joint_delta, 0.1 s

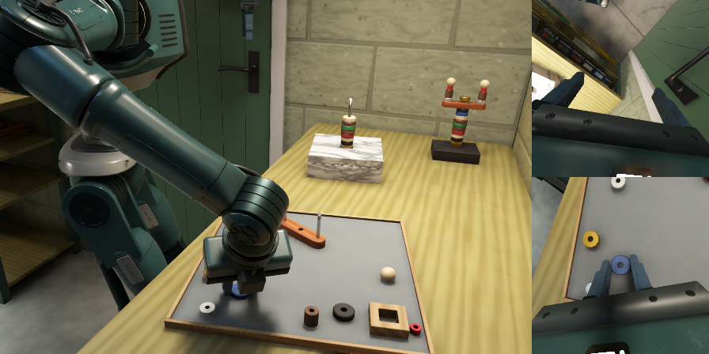R joints 85 98 -120 86 -56 69 -124, 251 -508 27, -6 50 -87, 99 12 0, 31. L joints -5 111 21 122 115 -91 37, 330 350 305, 0 0 -100, 0 100 0, 110. Torso joints 459. Base. Camera 220 -1041 436, 11 91 -40, 99 -12 1

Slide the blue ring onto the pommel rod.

R501502505505496503506470 B500500500
